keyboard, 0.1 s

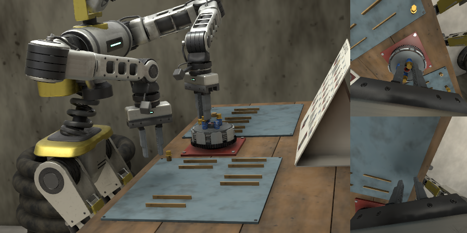R -99 409 1437, 0 100 0, -97 0 -23, 28. L 46 370 1630, 0 100 0, -51 0 86, 21. Base. Camera 471, -2 22 98, 99 10 0

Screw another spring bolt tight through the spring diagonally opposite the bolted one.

L> x7
